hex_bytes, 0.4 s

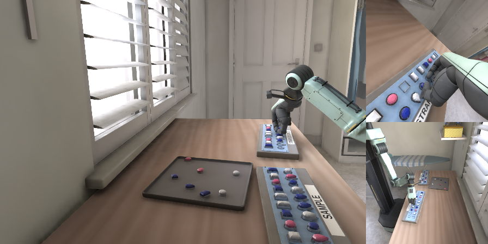R 378 298 1046, -1 100 0, 5 0 100, 4, tips 22 39 127, 24 73 131, 8 52 89, -14 48 80. Base. Camera 333, -1 22 97, 100 3 0

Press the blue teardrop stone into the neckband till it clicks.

8007CF948800800800F718077FB80D8008008008008008008008008007FE800803
